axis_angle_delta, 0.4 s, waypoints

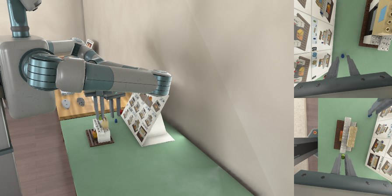R 355 -4 162, 0 -1 -100, 97 -25 1, 14. L 543 191 52, 0 0 -100, -100 0 0, 31. Base. Camera -115 -1091 675, 54 77 -34, 82 -58 0

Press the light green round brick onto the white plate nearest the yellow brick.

right position: -0.4 1.6 -1.8; rotation: 0.69 0.18 -0.70 0.7; gripper: 0.0
left position: 0.0 -0.1 0.0; rotation: 0.99 -0.14 0.01 0.1
base: 0.0 0.0 0.0
